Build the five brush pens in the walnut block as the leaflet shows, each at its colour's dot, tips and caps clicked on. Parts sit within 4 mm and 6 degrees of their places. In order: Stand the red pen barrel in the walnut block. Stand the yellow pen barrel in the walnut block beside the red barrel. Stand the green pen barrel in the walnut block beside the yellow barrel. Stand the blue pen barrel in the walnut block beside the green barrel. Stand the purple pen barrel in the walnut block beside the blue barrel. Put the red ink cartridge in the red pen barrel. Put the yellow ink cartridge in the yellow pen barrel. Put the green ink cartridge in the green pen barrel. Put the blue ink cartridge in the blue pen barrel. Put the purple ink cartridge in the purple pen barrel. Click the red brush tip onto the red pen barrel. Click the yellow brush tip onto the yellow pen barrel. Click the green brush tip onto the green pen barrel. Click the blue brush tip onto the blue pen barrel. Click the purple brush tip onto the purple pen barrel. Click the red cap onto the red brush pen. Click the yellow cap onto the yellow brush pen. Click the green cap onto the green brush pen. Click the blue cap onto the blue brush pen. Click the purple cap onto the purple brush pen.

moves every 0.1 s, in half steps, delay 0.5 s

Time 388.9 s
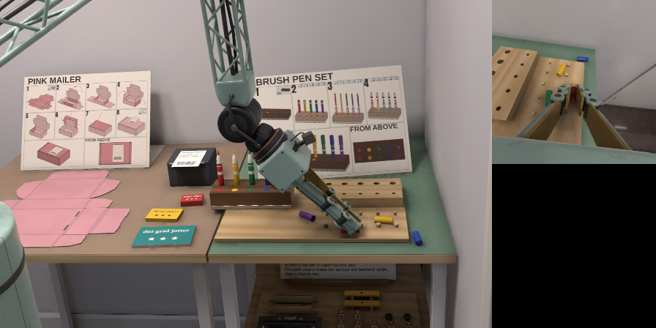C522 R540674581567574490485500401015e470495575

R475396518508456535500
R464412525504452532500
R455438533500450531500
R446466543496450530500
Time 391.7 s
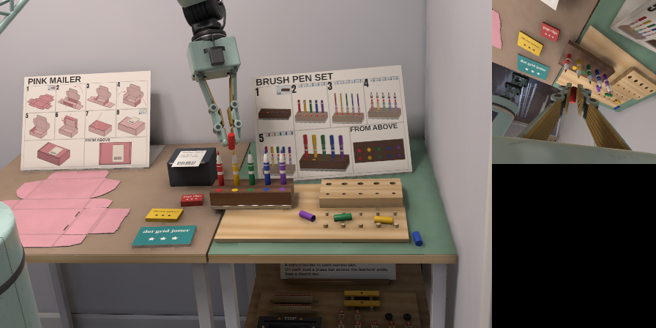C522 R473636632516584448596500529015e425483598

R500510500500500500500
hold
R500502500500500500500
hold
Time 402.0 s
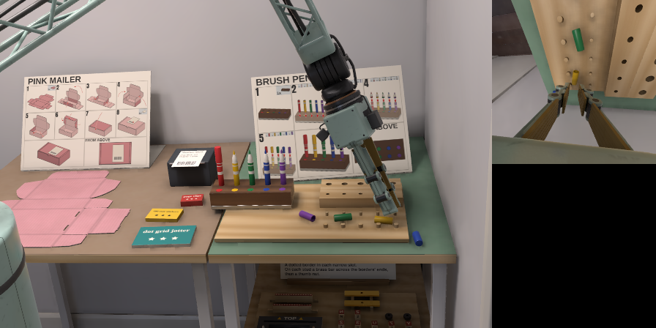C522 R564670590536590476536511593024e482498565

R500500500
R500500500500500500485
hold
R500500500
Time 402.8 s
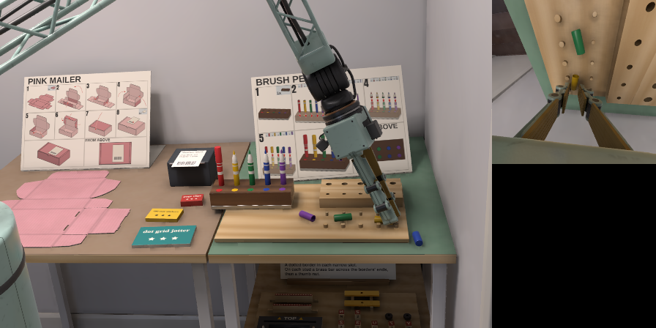C522 R564674589537590476535510593024e483500566

hold
R500492500
R502482501500502500500
R499472502500510500500
R496472505499520502500
R491482505499532502500
R488492505499542502500
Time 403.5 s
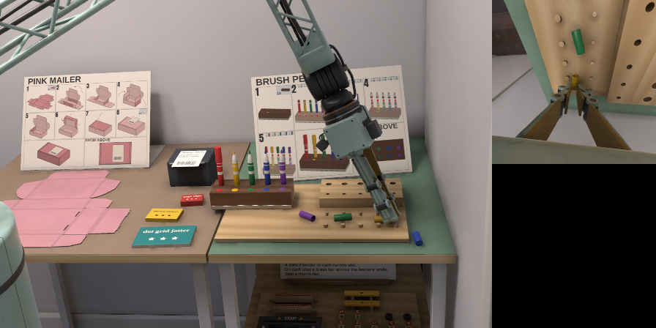C522 R564674589537590476535510593015e482500566

R486502504500548500500
R486504504499550502500
R486504504499550502500
R485504506499550502500
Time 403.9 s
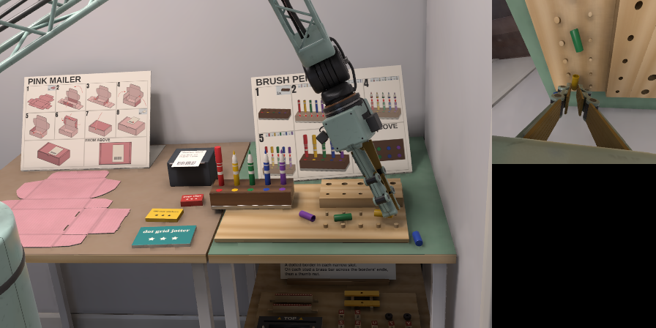C522 R563668590534590474543510590015e481498566

R485504506498550499500
R485504506500548500500
R485506503500548500500
R486506504500546500500
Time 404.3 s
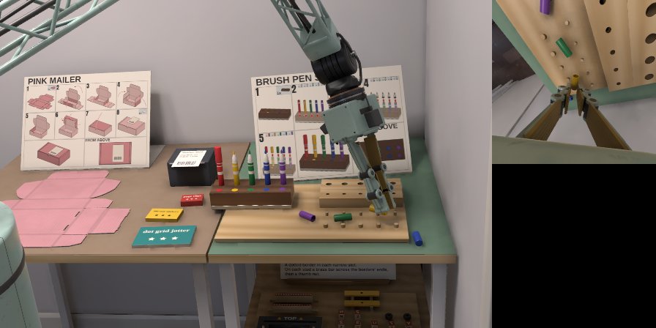C522 R561668591525590465568510573015e482503568

R487512503500538503500
R490518502500526503500
R494522501500514503500
R497518500500506500500
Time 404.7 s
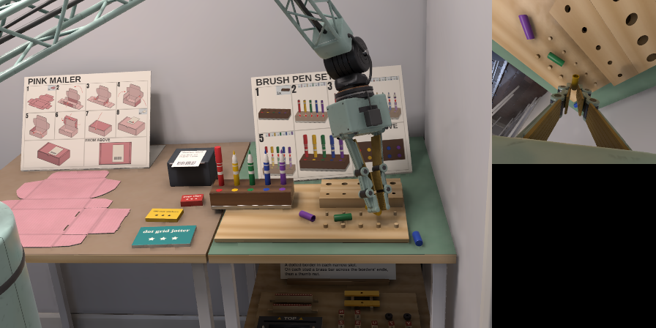C522 R557669592509590458591510541015e485513570

R498512499
R500506500501500498510
R500504500501500498507
hold
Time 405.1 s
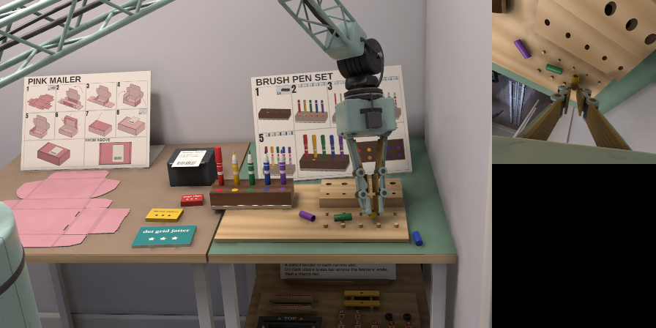C522 R555671593498590457598511517015e488521570

hold
hold
hold
R500490500
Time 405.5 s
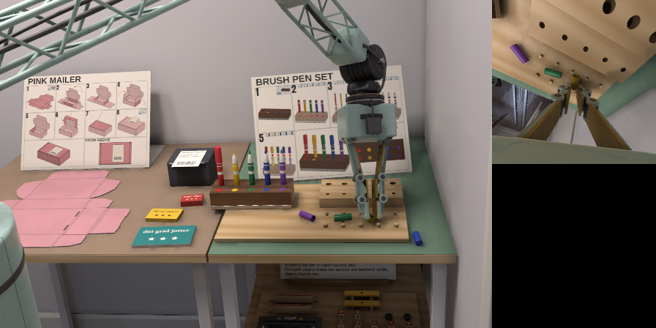C522 R554674593497590457598510516015e488522570

R502482501504500501504
R502476501516500503500
R500476500527500505500
R498480499540502508500
R496486502553502508500
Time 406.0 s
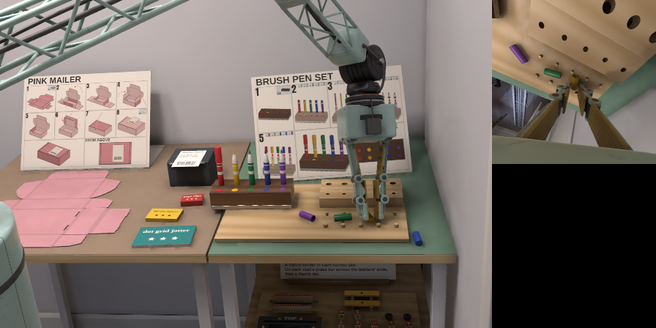C522 R554674593498590457598510516022e488521570

R497490500558504509500
R497488497556504508500
R501490498552504506500
R503492497549504507500
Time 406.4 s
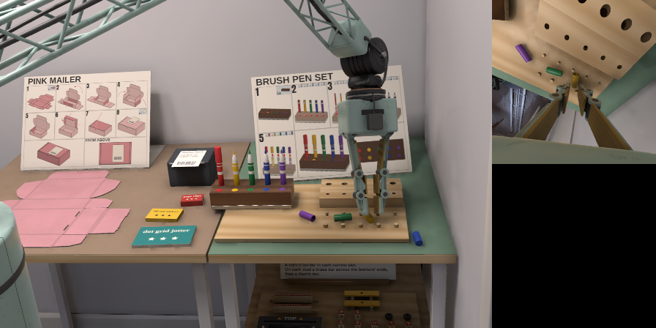C522 R554669593496595468598510518022e489508562

R503492497545504506500
R501494496543504507500
R500492497543504507500
R501494496543502507500
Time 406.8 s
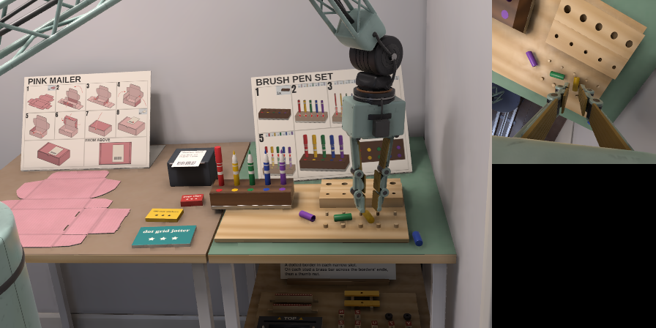C522 R553668593492600503598507519026e494494546

R500494497546502507500
R498494499550502508500
R501494498555502506500
R506498499553504505500
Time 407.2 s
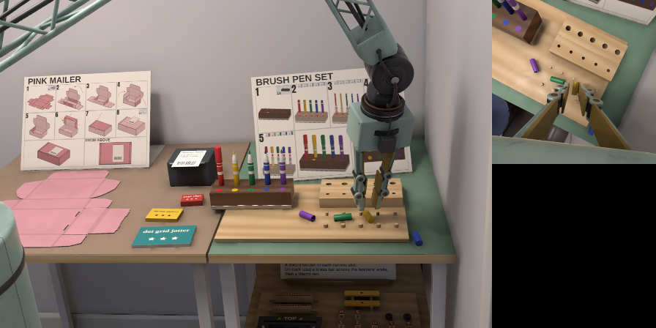C522 R553666593490596528598504519026e499491536

R508502499546504504500
R507508498532502503500
R504510498519502503500
R500510500
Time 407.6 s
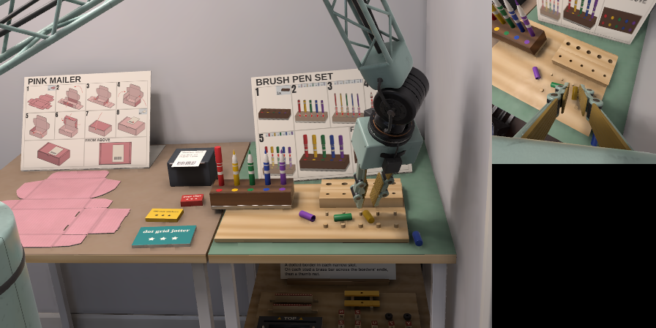C522 R552665593487581558598503518026e508497520

hold
R500504500
R500502500501500498500
hold
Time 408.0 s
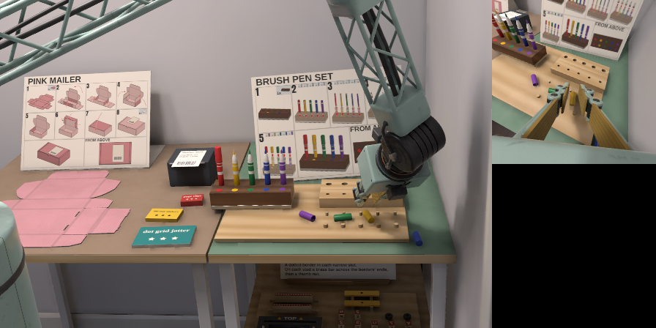C522 R554666592487564576599500517026e515506512

hold
hold
hold
hold
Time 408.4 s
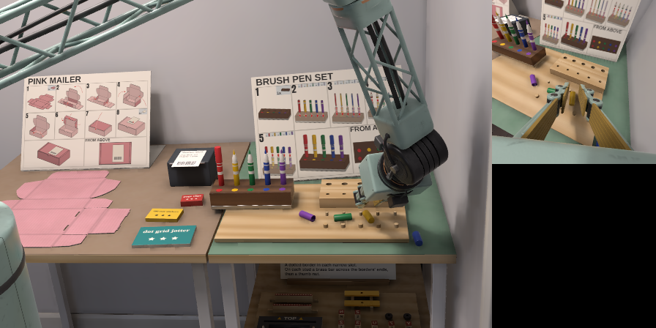C522 R554667592487562578599500516026e516508512

R500508500
R500516500
R500524500500498500500
R500528500
R500526500
R500522500
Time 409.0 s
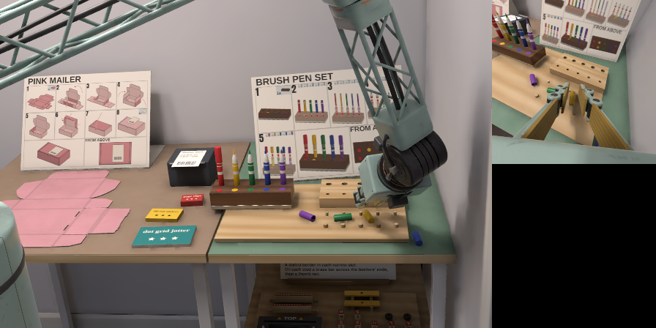C522 R554667592488561578599500516026e516508512

R500512500
R500506500
R500502500
R500502500500500500474
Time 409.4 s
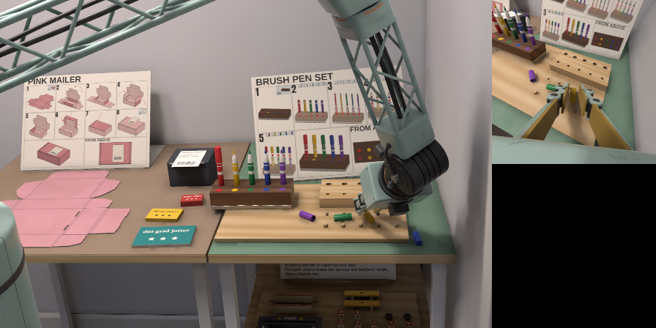C522 R554673592486561578598500517026e517514512

hold
hold
hold
hold
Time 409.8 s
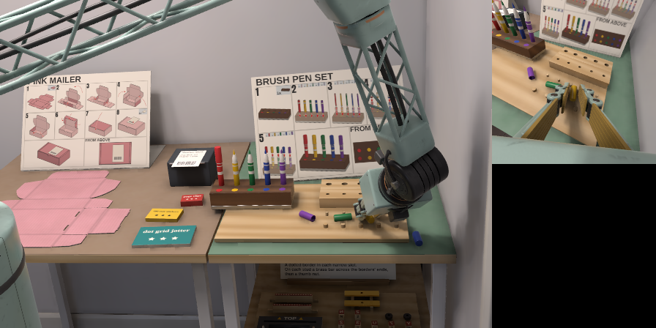C522 R554674592487561578599500517026e518515512

hold
hold
hold
R500488500
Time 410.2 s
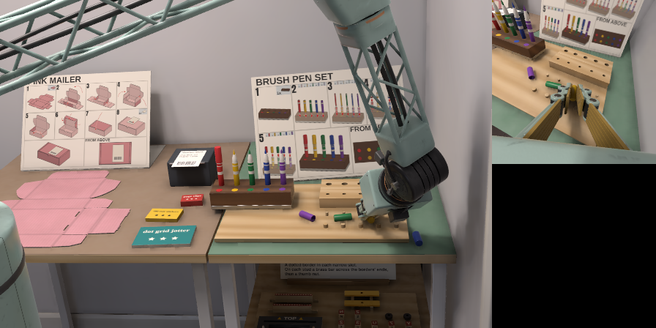C522 R554675592487561578599500517015e518515512

R499472502497500500500
R495442503486502501500
R486418507476504504500
R482402509466504503500
R481400510461504504500
R480404512458504504500
R479410513459506502500
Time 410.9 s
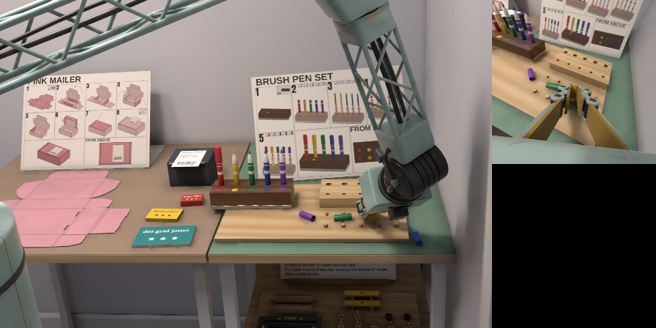C522 R554672593487561578599500517015e517513512

R477418515459506502500
R468436520459506502500
R456454528461506504500
R441476540462506502500
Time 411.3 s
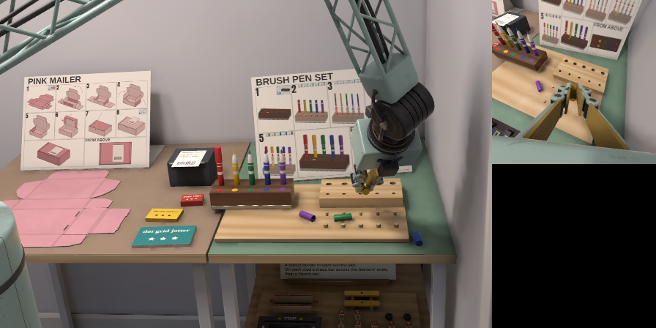C522 R551654594489574566599504512015e505489518

R429488545460506501500
R422498550460508501500
R417500553459508500500
R416502555457506501500
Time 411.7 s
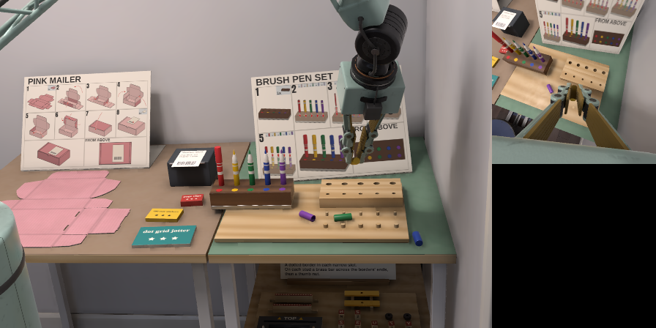C522 R546637597490589545599508505015e489469527

R406502560453508503500
R397502565449510502500
R389502569445510501500
R383504572442510501500
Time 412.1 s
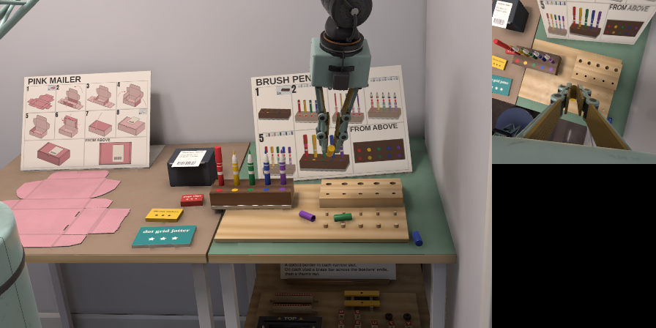C522 R532634605490597522599510498015e476463542

R386502572443512502500
R387502570445512504500
R399506559451510503500
R415514549459508502500
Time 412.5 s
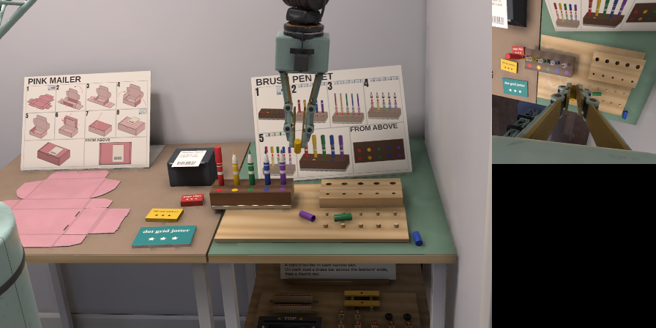C522 R513634617489599493599510488015e462468562

R443516531472506503500
R472516515485504503500
R489514504
R497512500
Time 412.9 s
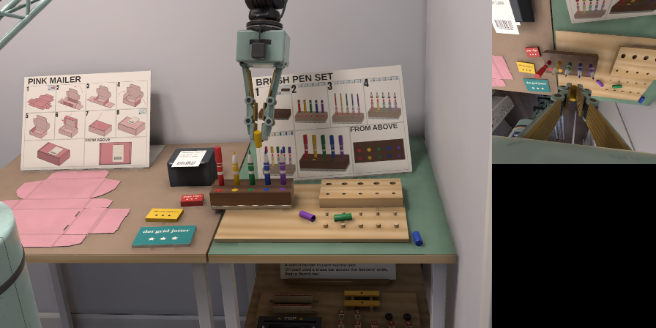C522 R490633631487590458597504478015e449487588

hold
hold
hold
hold
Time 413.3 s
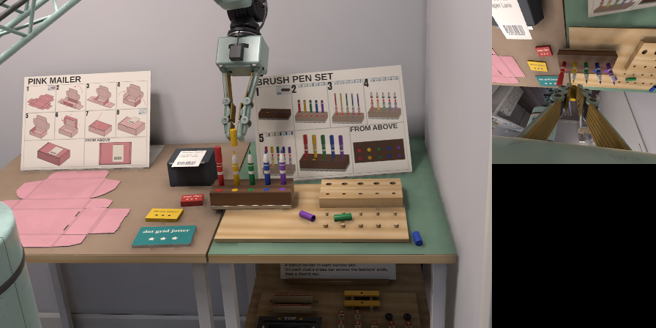C522 R478635638485579441597499474015e442506601

hold
hold
hold
R499502502
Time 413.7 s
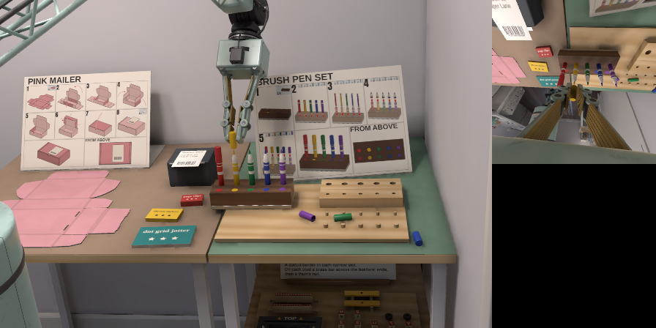C522 R477637638484579441596500473015e443507601

hold
R499504502
R500508500
R500512500
R500512500
R500512500
R500512500
R500512500
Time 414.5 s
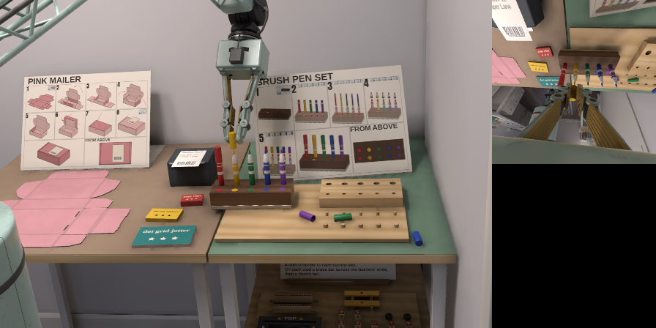C522 R477637639484579441596500473015e443508602

R500512500
R500512500
R500512500
R500512500
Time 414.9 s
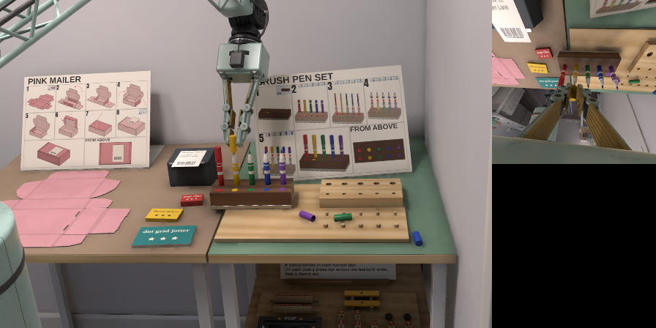C522 R477640639484579440596500473015e443509602

R500512500
R500512500
R500512500
R500512500
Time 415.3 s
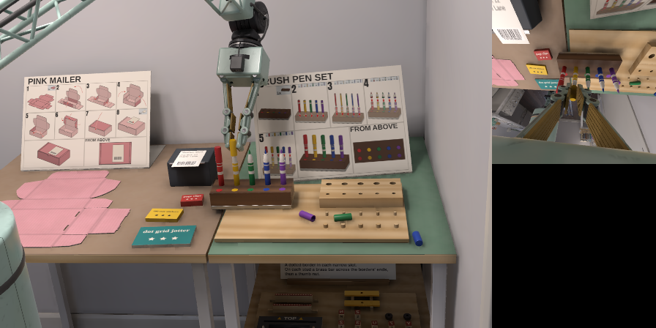C522 R477643638484579440596500473015e443511603

R500512500
R500512500
R500512500
hold
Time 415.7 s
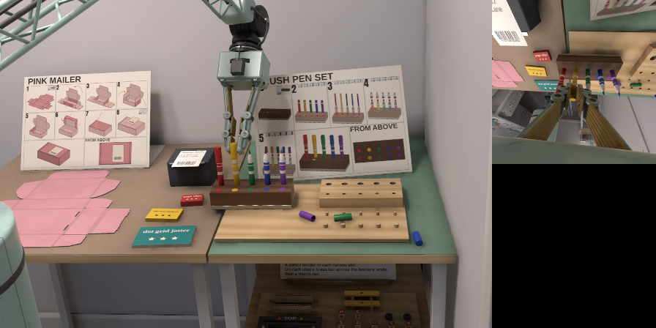C522 R477645639484579440596500473015e444513603

R498510499
hold
hold
hold
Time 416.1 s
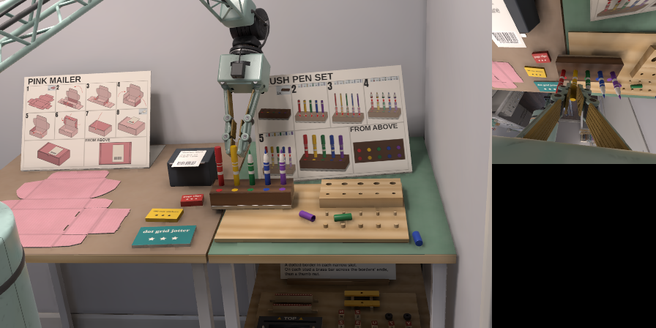C522 R477647639484578440596500473015e444515604

R500506500
R500502500502500501510
R500502497502500501507
hold
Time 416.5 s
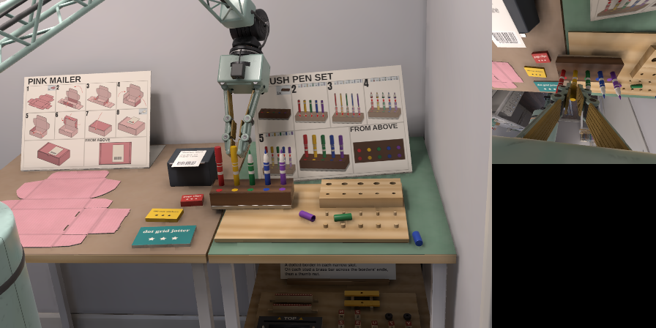C522 R477647639484578440596499473015e444515604

hold
hold
hold
R501488506
R502476510
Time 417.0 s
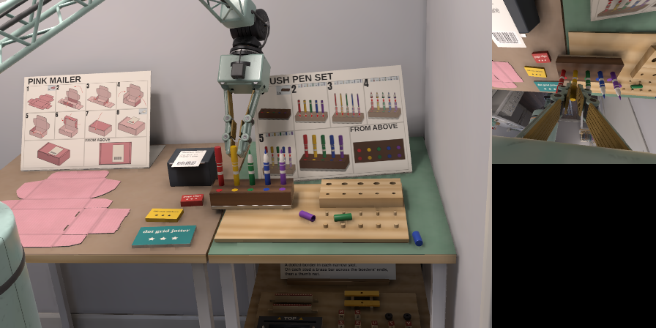C522 R477647639483578440596500473019e444515604

R504456514504502498500
R510446513508504499504
R520444501518512500500
R529458487528520497500
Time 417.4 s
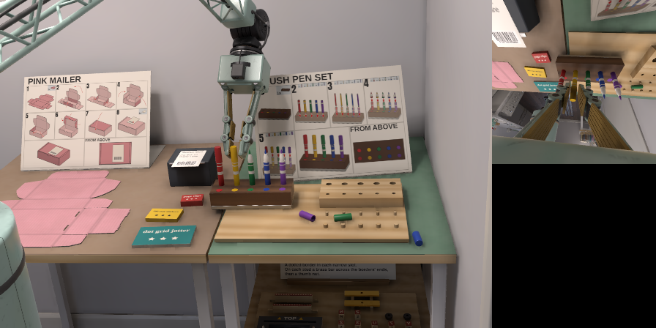C522 R477647638483579440596500473022e444514603

R543476470537528497500
R550488461541534495500
R558496455540538492500
R557496453539540491500
